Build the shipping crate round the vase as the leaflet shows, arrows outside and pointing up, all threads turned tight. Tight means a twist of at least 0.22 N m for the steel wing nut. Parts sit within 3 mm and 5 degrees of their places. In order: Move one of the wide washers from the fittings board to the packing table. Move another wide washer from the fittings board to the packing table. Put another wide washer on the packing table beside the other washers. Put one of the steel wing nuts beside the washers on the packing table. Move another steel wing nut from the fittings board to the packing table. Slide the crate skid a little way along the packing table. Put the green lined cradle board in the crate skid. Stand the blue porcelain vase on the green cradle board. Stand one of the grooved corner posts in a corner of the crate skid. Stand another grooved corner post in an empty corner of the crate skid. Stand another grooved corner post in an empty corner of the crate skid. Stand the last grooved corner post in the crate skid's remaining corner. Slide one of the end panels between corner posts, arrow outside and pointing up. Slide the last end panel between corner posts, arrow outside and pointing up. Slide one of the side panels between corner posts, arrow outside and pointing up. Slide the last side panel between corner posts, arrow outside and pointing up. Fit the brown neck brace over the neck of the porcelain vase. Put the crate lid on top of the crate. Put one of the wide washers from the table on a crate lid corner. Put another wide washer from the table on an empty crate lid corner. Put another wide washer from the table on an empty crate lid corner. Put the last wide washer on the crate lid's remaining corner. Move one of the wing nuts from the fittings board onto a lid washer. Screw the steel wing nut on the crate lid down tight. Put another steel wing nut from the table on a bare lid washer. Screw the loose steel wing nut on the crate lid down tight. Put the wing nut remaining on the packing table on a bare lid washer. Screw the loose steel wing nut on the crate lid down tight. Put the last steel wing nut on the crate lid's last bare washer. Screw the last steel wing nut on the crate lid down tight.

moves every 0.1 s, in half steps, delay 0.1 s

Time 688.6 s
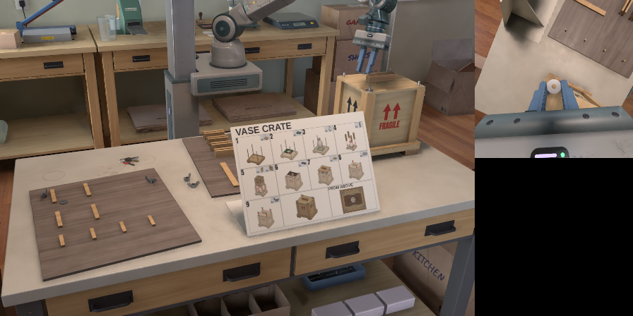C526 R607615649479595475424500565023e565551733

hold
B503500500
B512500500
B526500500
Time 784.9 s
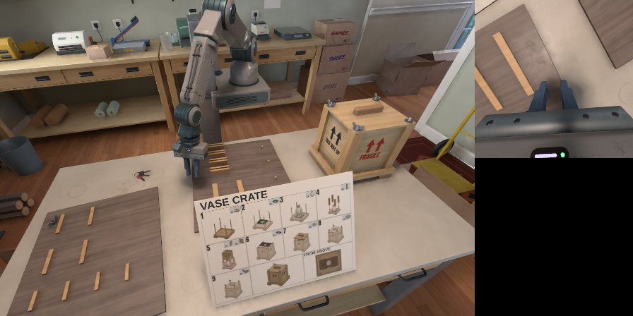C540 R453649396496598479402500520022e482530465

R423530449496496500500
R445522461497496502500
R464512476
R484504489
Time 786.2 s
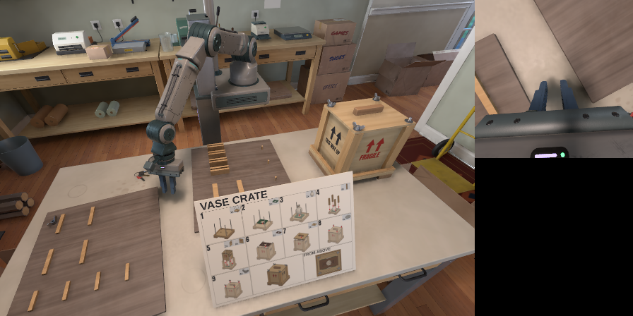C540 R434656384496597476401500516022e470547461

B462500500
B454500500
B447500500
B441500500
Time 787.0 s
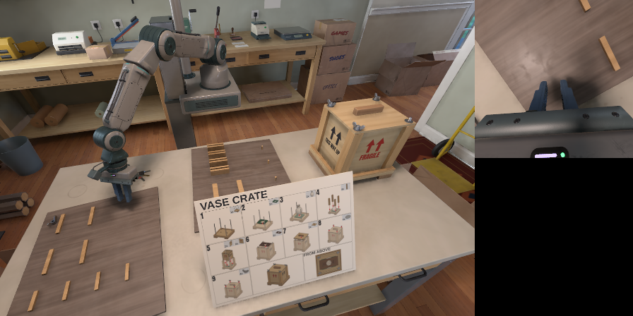C540 R393656375496597476401500516022e429547452

B429500501
B432500500
B435500500
B440500500
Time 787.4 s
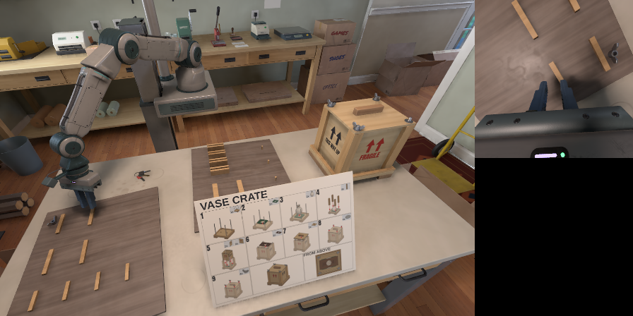C540 R364656368497597476401500516022e400547446

B446500501
B453500501
B461500501
B470500500
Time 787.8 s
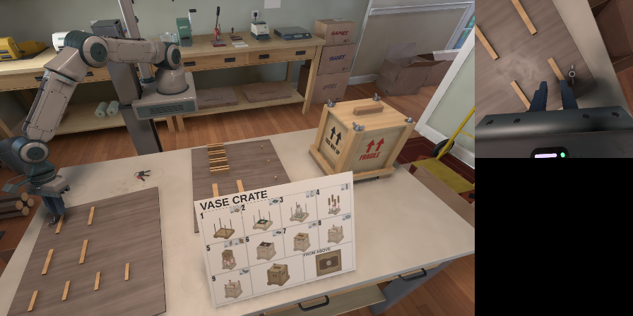C540 R342656363497597476401501516022e377547441

B480500500
B489500500
hold
hold
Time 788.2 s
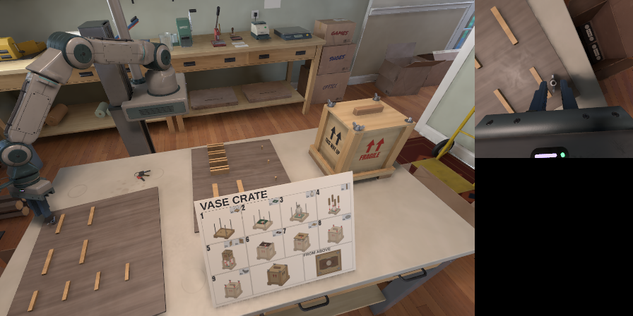C540 R332656361497597476401501516022e368547439

R500502500
R501512497
R502524492
R503538486501500502500
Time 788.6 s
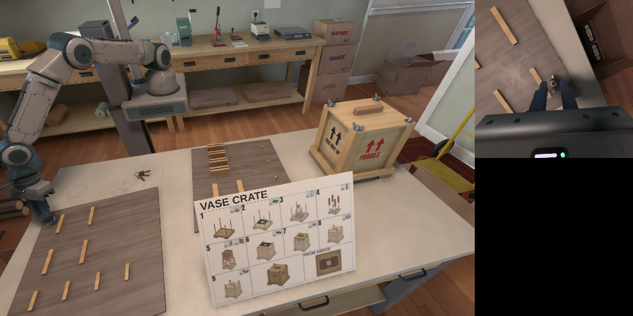C540 R333658360497597476401500516022e368549438

R502546485
R501540490
R499526494
hold
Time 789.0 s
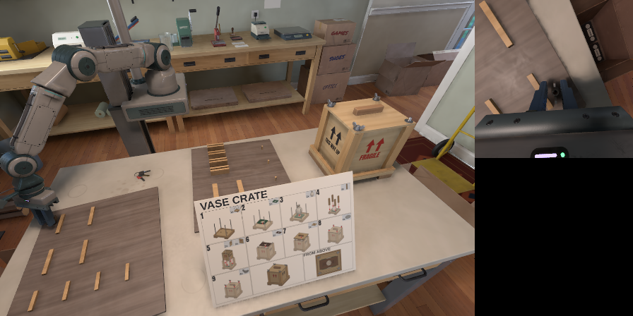C540 R333666358496597476401500516022e368558436

R500504500
R500500500
R500500500500500500478
hold
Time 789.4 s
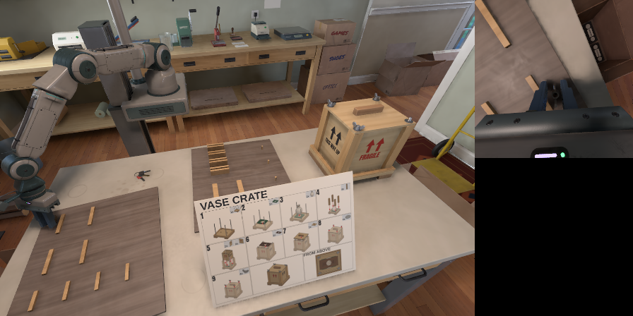C540 R333667358496597476401500516022e368558436

hold
hold
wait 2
R500486500
R503470501
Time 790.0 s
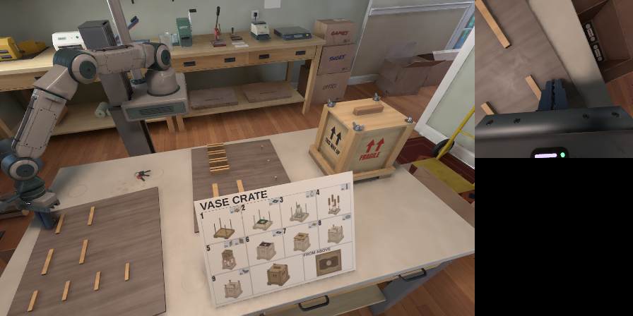C540 R333667358496597476401500516003e368558436

R513448506
R528436511
R553432517
R573440523
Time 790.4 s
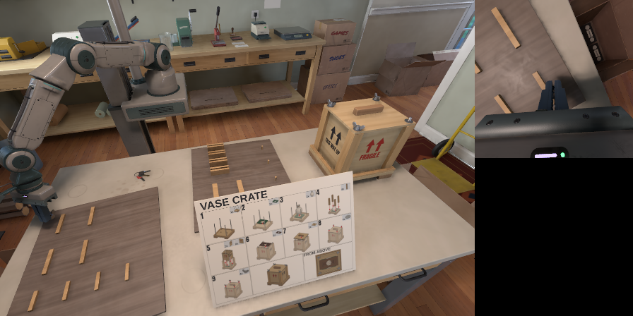C540 R336658359496597476401500516003e371549437

R588446528
R595452531
R597454531
R599454530
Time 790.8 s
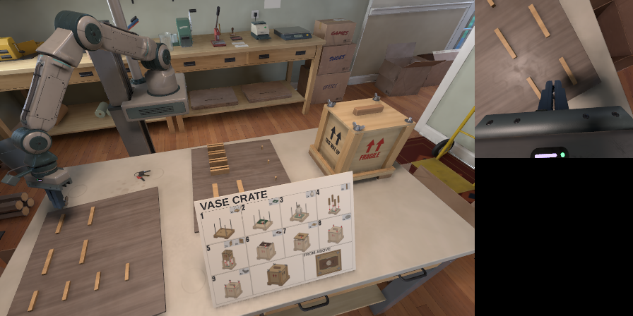C540 R353646364496597476401499516003e382532441

R599454530
R600456532
R600456532499500498500
R599454530
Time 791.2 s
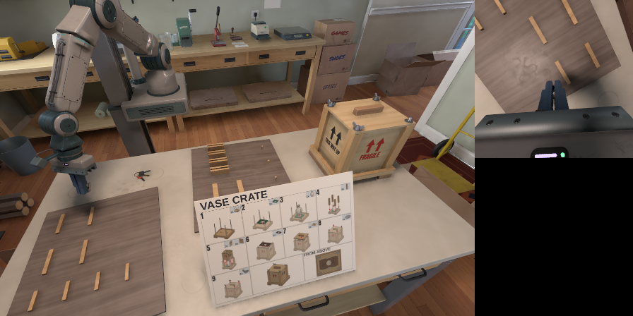C540 R374636370496597476401499516003e396519446

R599454530
R600456532
R603456532
R603454532
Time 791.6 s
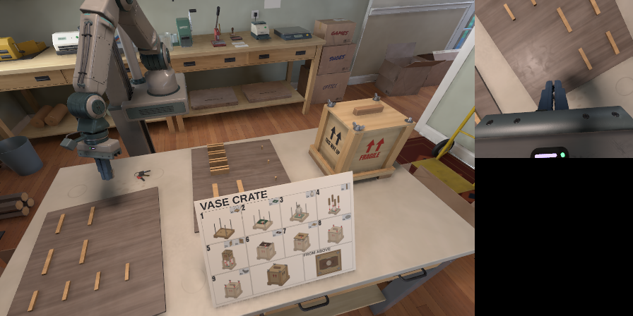C540 R395627376496597475401500516003e410510455

R600452532
R600454532
R600456532
R599456530
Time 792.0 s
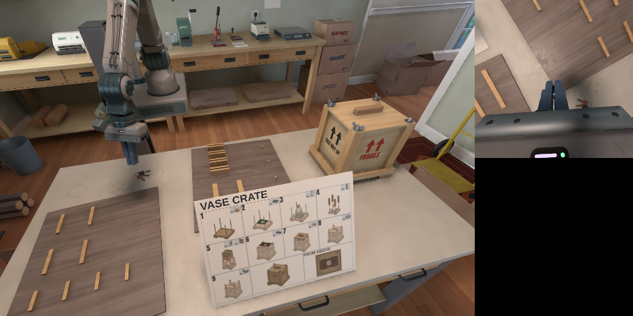C540 R417617383496597476401500515003e422503465

R599454530
R599454530
R599456530
R599456530
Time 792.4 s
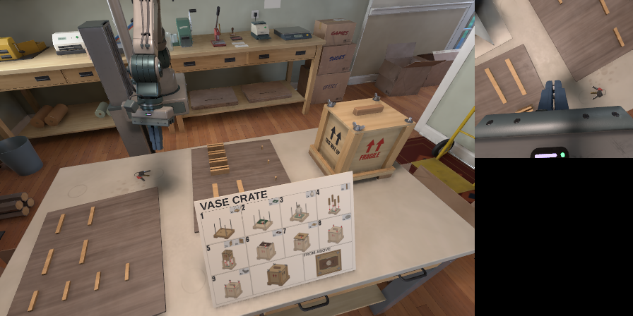C540 R438607389496597476401499515003e432499475

R599456530
R599454530
R595456531
R588460528e517498523
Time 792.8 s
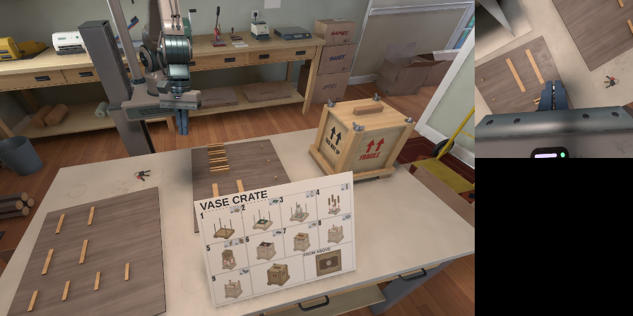C540 R459598395496597476401499515003e439498483

R567470520e511500514
R542480511
R519492504
R507498503
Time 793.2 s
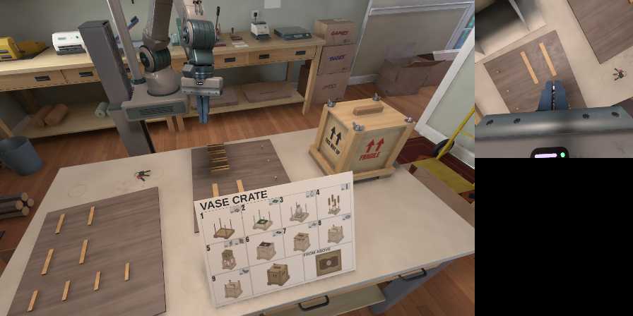C540 R474591399496597476401499515003e442498487

hold
hold
hold
hold
B501500500
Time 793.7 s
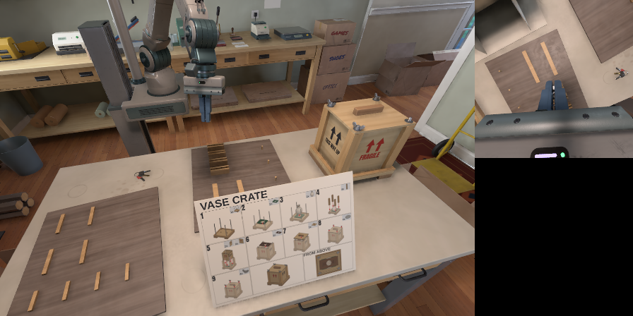C540 R474591400496597476401499515003e442498487

B505500500
B512500500
B520500500
R503500501 B527500500
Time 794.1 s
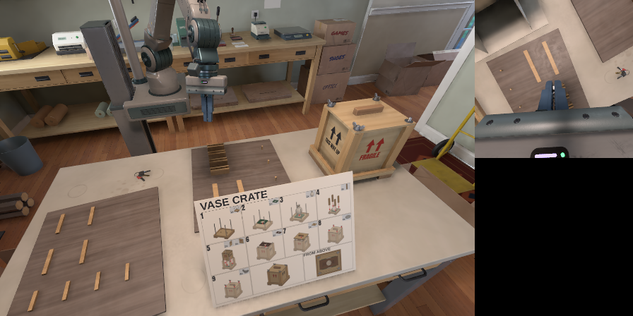C540 R477591400496597476401500515003e444497487

B534500500
B540500500
B546500500
B551500500
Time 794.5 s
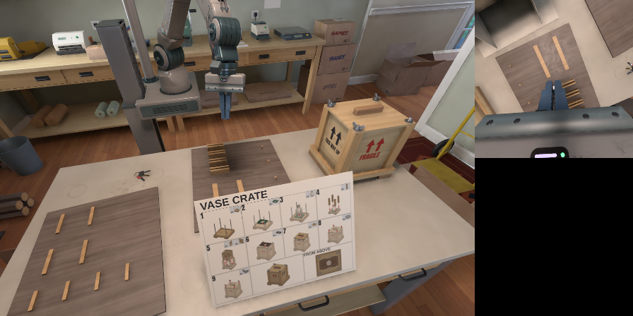C540 R491591403496597476401499515003e458497490

B556500500
B560500500
B564500500
B568500500
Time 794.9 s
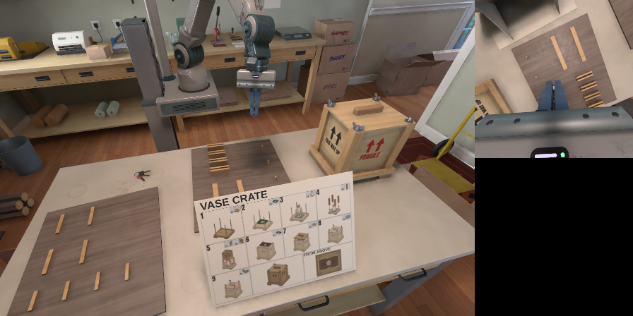C540 R515591409496597476401499515003e480498495

B571500499
B573500499
B574500499
B575500500
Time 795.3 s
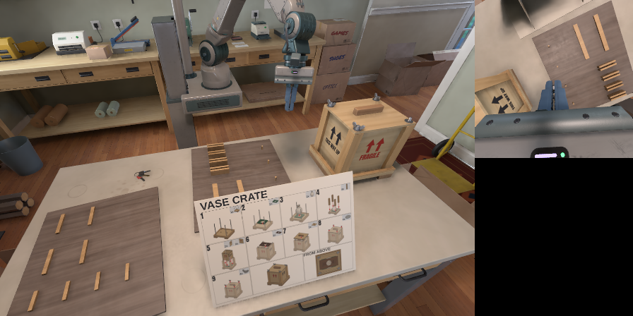C540 R548591416496597476401499515003e517498504

B575500500
B575500500
B574500500
B572500500
